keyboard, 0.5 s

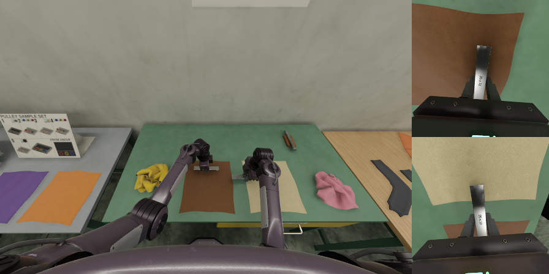R 217 707 328, -14 99 -1, 1 -1 -100, 25. L 5 739 399, 14 99 0, 2 0 100, 25. Base. Head 0 49. Camera 1653, 0 75 66, 100 0 0

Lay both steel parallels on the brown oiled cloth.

R> f16 s16 x7 L> d6 f15 x7
